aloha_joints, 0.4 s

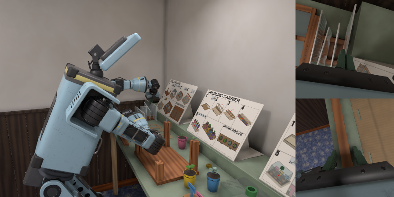R joints 78 0 -87 109 -132 73 16, 281 188 22, 1 52 -85, 100 -4 -1, 48. L joints 111 43 -89 50 -118 91 96, 633 540 127, 1 46 -89, 100 -3 0, 3. Torso joints 426. Base. Camera -53 -1082 580, 37 90 -22, 93 -38 0
[1.943, 0.746, -1.552, 0.878, -2.062, 1.585, 1.684, 0.03, 1.361, -0.007, -1.513, 1.896, -2.311, 1.280, 0.285, 0.43, 0.426, 0.000, 0.000, 0.000]

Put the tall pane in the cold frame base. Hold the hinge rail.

[2.066, 0.754, -1.532, 0.914, -2.060, 1.707, 1.623, 0.00, 1.403, -0.022, -1.466, 1.933, -2.263, 1.339, 0.308, 0.44, 0.426, 0.000, 0.000, 0.000]
